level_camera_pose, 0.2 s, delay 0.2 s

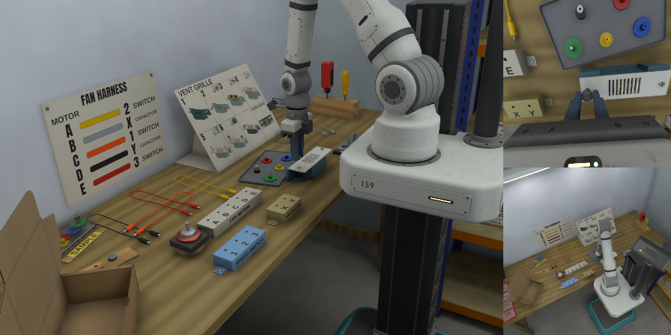R 105 556 1264, 0 100 0, 55 0 83, 20. Base. Camera 650, -3 42 91, 100 6 0
R526639566500600500555500583020 B500500500

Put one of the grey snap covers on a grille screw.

R527643566500600500556500583000
